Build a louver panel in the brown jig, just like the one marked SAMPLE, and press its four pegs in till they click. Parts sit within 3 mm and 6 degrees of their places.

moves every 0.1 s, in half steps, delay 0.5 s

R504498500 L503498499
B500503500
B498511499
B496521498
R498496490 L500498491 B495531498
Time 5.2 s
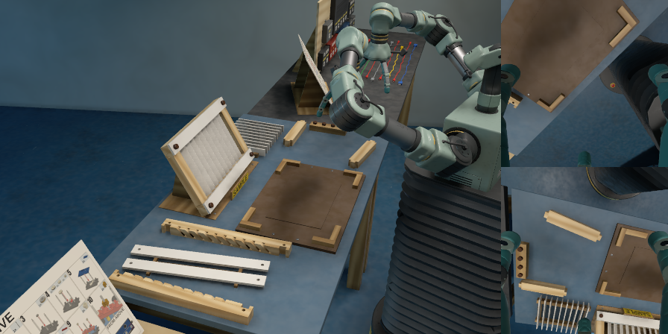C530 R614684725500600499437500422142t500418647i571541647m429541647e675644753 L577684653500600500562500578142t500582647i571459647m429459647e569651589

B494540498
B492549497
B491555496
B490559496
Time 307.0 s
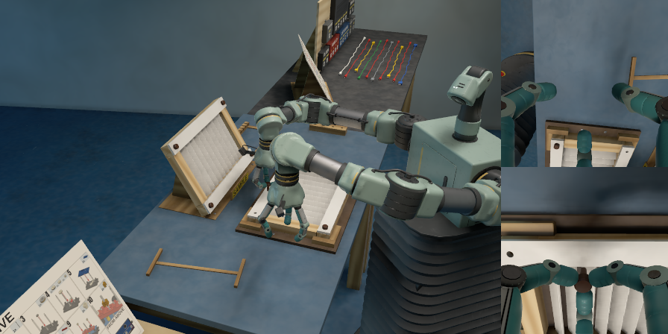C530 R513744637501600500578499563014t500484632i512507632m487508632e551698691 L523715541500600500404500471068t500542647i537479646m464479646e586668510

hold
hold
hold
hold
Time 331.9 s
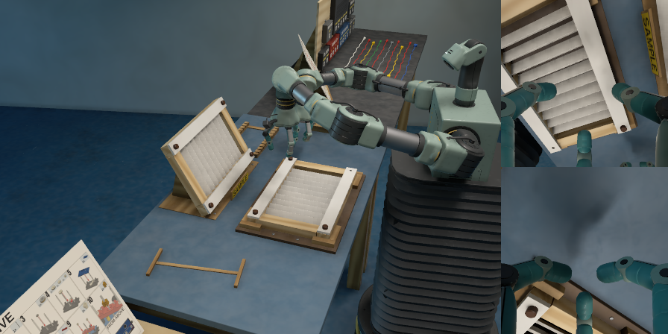C530 R554747740499600499599501483030t500477632i520511632m480511633e616698779 L529715656500600500403500523068t500542647i537479646m464479646e571668600

R562510631500478500500
R561510628500478500500
R558510620500480500500
R548508603502482501500
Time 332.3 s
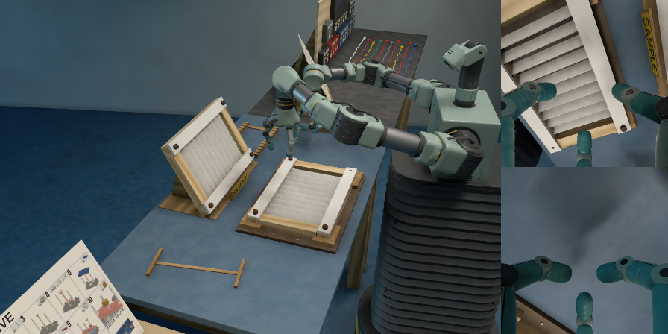C530 R563749759500600500600500494030t500477632i520511632m480512633e627697788 L529715656500600500403500523068t500542647i537479646m464479646e571668600

R539506579503486499500
R526502549
R515498524
R507496510500498500500
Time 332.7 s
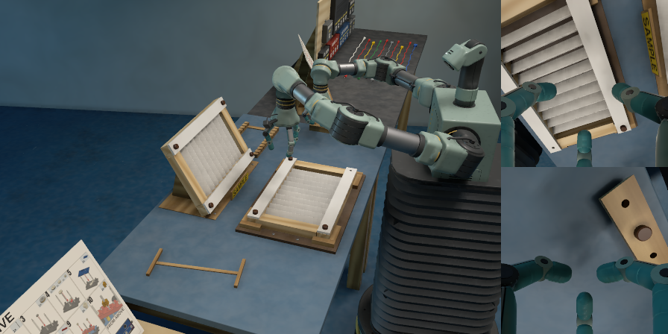C530 R574751782500600499600500508030t500477632i520511632m480512633e645697797 L529715656500600500403500523068t500542647i537479646m464479646e571668600

hold
hold
hold
R502508496
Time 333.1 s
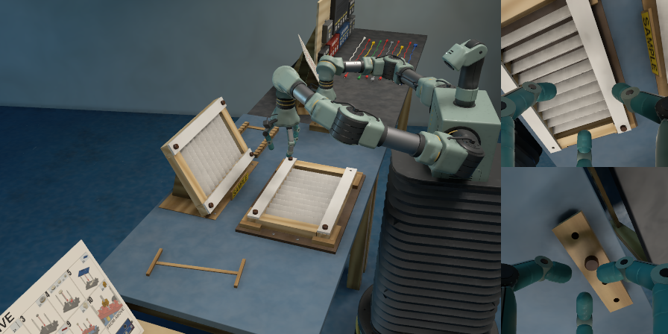C530 R580753794500600499599500515030t500477632i520511632m480512633e651697799 L529715656500600499403500523068t500542647i537479646m464479646e571668600

R503520497
R503530497
R503532499
R503532499502500501500
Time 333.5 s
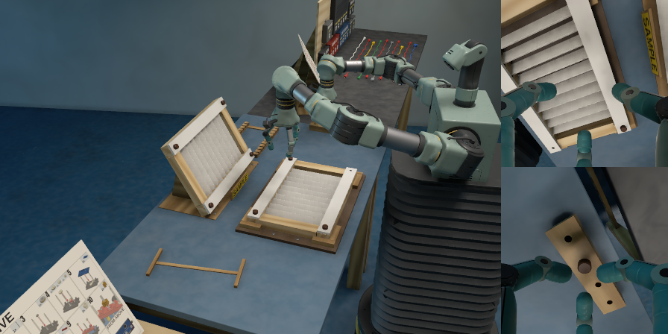C530 R581753795500600499599500516030t500477632i520511632m480512633e651697799 L529715656500600500403500523068t500542647i537479646m464479646e571668600

R503530499
hold
R501510498
R501502498
